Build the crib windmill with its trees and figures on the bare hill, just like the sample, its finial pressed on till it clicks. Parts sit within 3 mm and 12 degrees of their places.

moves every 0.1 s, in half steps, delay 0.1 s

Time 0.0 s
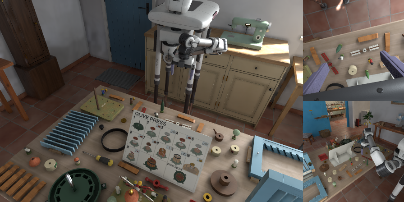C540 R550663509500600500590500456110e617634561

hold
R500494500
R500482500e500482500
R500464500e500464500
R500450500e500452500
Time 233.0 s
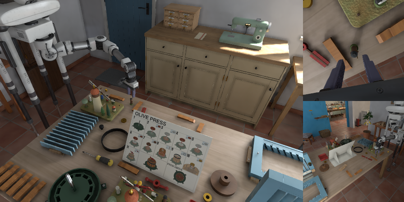C540 R468722531500600500428500569039e410651599

hold
hold
hold
R500522502
R498546504
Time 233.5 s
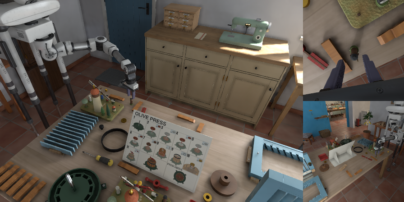C540 R468723531500600500428500569039e410652599

R498568502
R500570500
R500560500
R500542500
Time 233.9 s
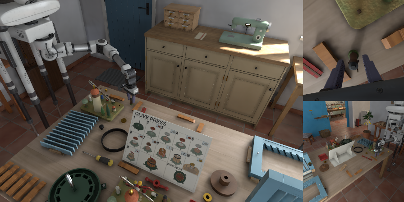C540 R468735532500600500428500569039e410658598

R500522500
hold
hold
R500500500500500500482
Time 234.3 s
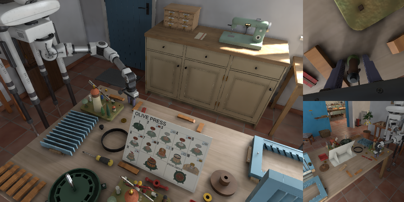C540 R468740532500600500428500569039e410660598

hold
hold
hold
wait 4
R496474498500498500495
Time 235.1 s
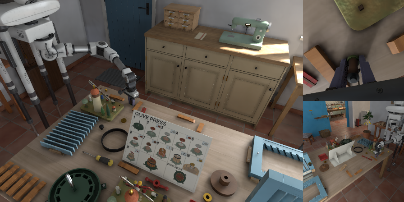C540 R468740532500600500428500569025e410660598

R488448495500494500500
R468430483500488500500
R445432473500478500500e495472514
R426448462500470500500
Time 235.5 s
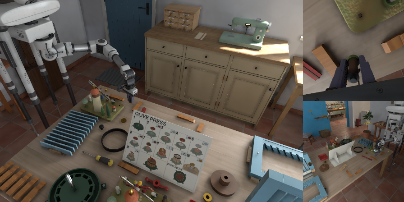C540 R463729530500600500424500565025e409654600

R418466459500468500500
R431484464500474502500
R450494474500480502500
R475500486500488502500
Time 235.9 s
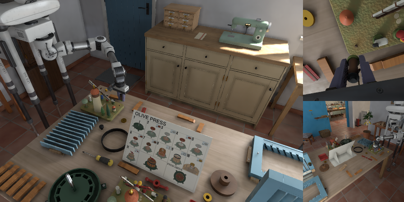C540 R449723522501600500412500548025e408652602

R490502495
hold
hold
hold
R502520502
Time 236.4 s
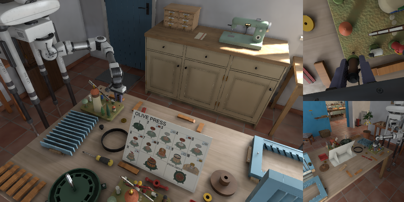C540 R447723521500600500411500545025e408652602

R502540502
R502550502
R502542500
R500532500
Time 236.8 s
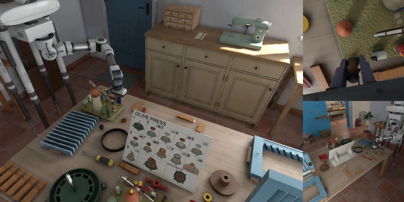C540 R447731521500600500411500545025e408656601

R500524500
R500514500
hold
hold
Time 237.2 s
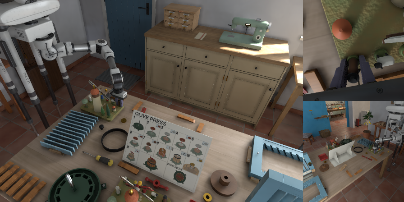C540 R447735521500600500411500545025e408657601

R500502500500500500510
R500502500500500500508
hold
hold
hold
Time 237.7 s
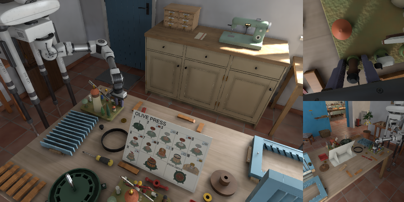C540 R447735521500600500411500545035e408657601

hold
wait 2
R500478500
R500456500
R502436500
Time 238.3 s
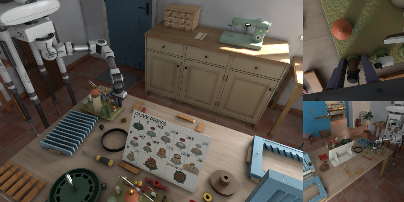C540 R447732521500600500411500545033e408655601

R502434498500500500503
R513438491500498500500
R527450484500496500500
R538470479500494500500
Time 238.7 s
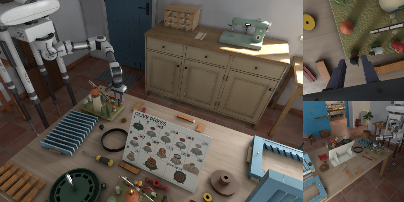C540 R449720520500600500410500544035e410649600

R544488476500492500500
R561500465500488500500
R580504455500486500500e531514421
R599510443500482500500
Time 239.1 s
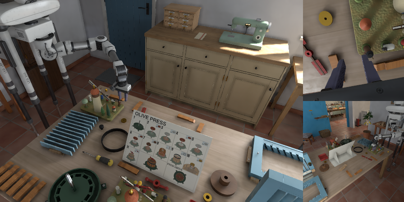C540 R459717514500600500407500538036e414649589

R607518438500480500500
R607526438500480498500
R598540445500484498500
R571548462500488498500
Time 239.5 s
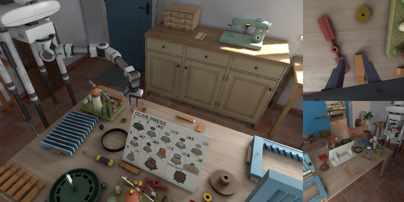C540 R483722501499600500403499524036e419654564

R540550478
R517532492
hold
hold
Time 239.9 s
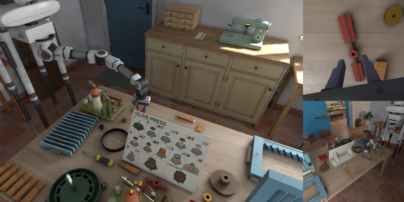C540 R488728498500600500402500522036e419658555

hold
R500526500500498500500
R498550502
R498558500
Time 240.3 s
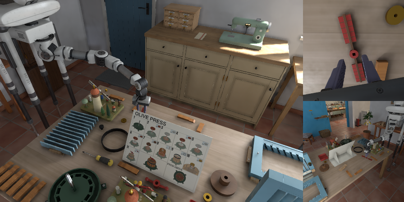C540 R488731498500600500402500521036e418660554

R500546500
R500526500
hold
hold
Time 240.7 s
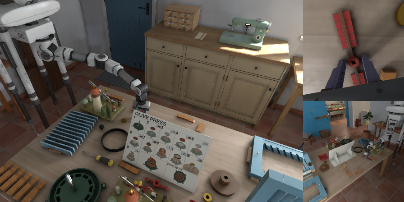C540 R488739498500600500402500521036e418663553

R500500500500500500482
R500500500
hold
hold
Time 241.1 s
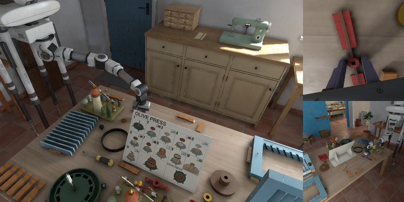C540 R488739498500600500402500521022e418663553

hold
hold
R500500500500500500495
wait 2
R498468502
R494434505498498502500
R479400512493494511500
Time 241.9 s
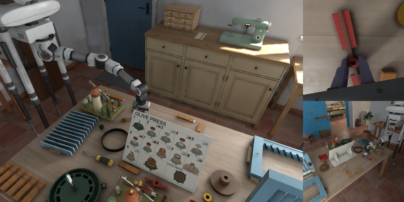C540 R488736499500600500402500521022e418660556

R457388518486492521500
R433388532477486532500
R411402544467482541500
R394424553460478550500
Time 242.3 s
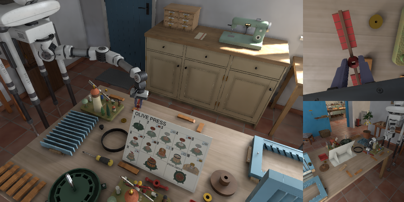C540 R478714503485598488402487514022e418654573

R384442556455476554500
R379460559449474557500
R379472561445472555500
R381480563442472551500
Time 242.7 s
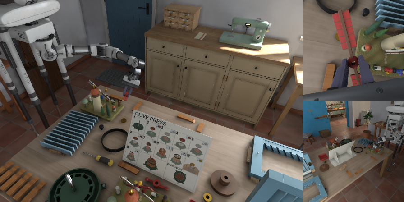C540 R454704514459578454410456507022e406667602

R383482562440472547500
R391482560441474541500
R402484555445478537500
R427486542456484528500
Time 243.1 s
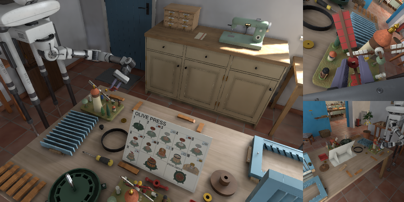C540 R432700526453539421425435513022e380692621

R450490528468488519500
R475496514483494510500
R490500505
hold
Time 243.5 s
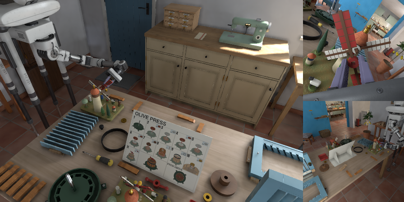C540 R423699532456518412431430521022e368701622

hold
hold
R491496485
R481492472498498500500
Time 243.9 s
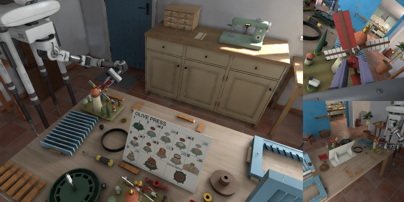C540 R422698531456518412432430521022e368702622

R479494466
R484498473
R488502479
R490502483
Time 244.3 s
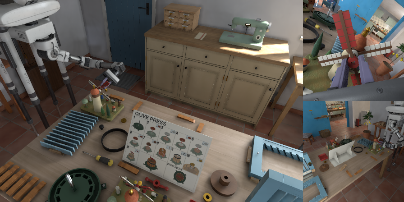C540 R419698525456517412431430521022e367704621

R495502490
hold
hold
R495502490
R490504481
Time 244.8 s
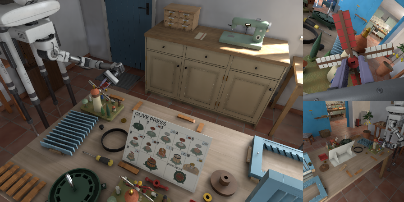C540 R418698523456517412431430521022e367704620

R488504477
R490504483
hold
hold
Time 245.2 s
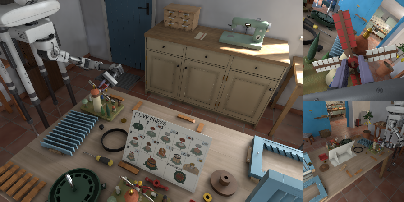C540 R416699519456517412431430521022e367705619

hold
hold
R500500500500500500510
R500500500500500500508
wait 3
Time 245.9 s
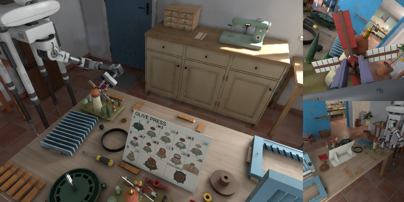C540 R416699520456517412431430521028e367705619

hold
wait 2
R510496519
R520492540502500500500
R517494557511504493500
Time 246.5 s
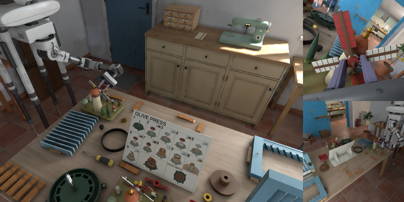C540 R417699522456517412431430521030e367704621

R507502556523510488500
R498506550531514483500
R494508543532514481500
R488510545536516477500
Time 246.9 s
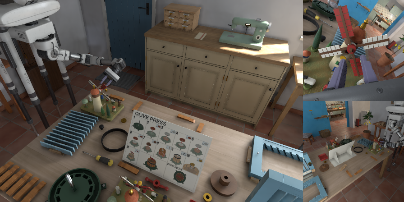C540 R418699533453534419427434515030e370694627

R487514553542518474500
R486518566549522466500
R486522573553526459500
R487528579554526453500
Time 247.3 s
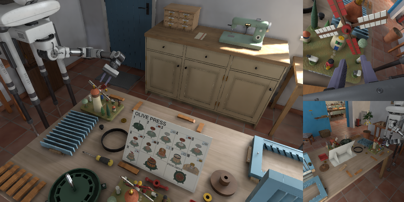C540 R416702544454566441415447507030e372678633

R489534579554526451500
R491542581552526447500
R495550579547526446500
R496570573542524450500
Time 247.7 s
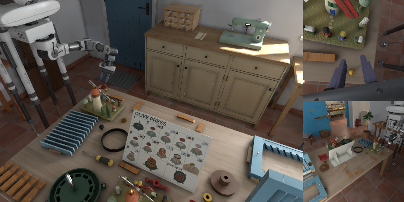C540 R414709561476594478403477510030e366667640

R499586560534520457500
R499584536522514472500
R499564516509506487500
R500536504504502496500e490518499
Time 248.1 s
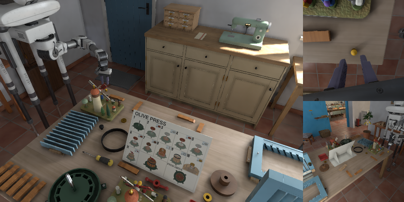C540 R413725571499600500402499520030e358668643

R500514502
hold
R500500500
hold
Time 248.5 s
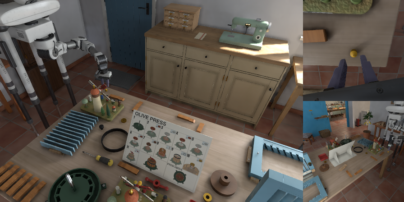C540 R413728572500600500402500520030e357669643

hold
R500526500
R498550498
R498558498498500500500
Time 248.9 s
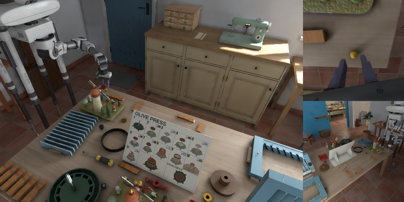C540 R413733571500600500402500520030e357671642

R500546500
R500528500
hold
hold
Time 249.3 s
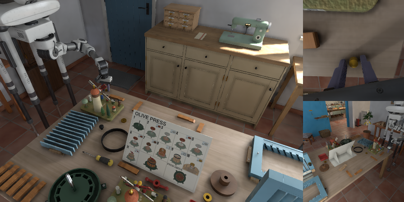C540 R413739571500600500402500520030e356674642

R500498500500498500485
hold
R500500500500500500500
hold
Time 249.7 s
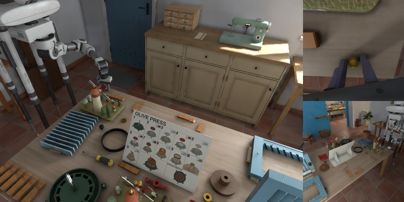C540 R413739571500600500402500519030e356674642

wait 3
R500500500500500500497
hold
hold
R500474500e502496500
R500444496498498504500e508484501
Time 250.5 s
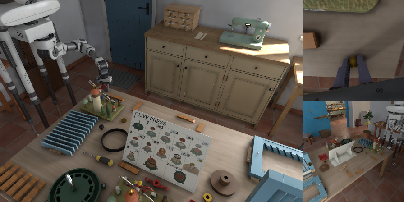C540 R413739571500600500402500520017e356674642

R501412486491494513500e520474500
R502398472484490523500e536472495
R504398455473484536500e547486486
R505406441464480545500e550506478
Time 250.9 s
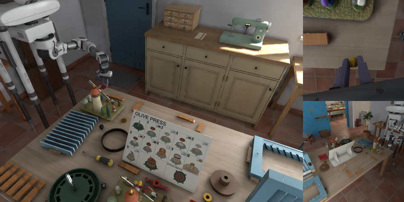C540 R413721568489599492402491515017e362669641

R506422431456478550500
R508438429454476550500
R512454429450476549500
R514462431448476547500
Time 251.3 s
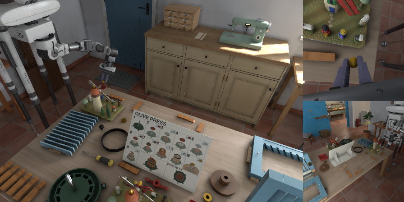C540 R414706554462584460408461507017e370675635

R516468430448476545500
R516472432448474543500
R516476432445476539500
R517480440447476533500
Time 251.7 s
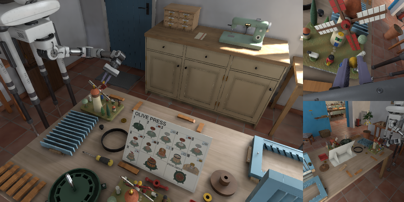C540 R418700540451549428422438511017e370690628

R516484452456482524500
R513490467467486517500
R506494481483492510500
hold
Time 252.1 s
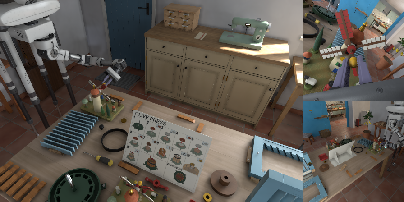C540 R421697531455518412431431521017e367702622

hold
hold
hold
R497502484
R491504469
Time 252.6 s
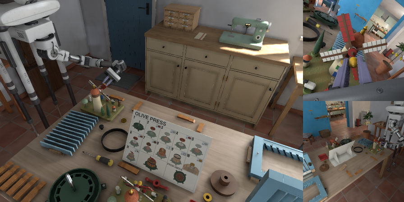C540 R421697531456517412431430521017e367702622

R489506467
R494504478
R495502488
R495502492
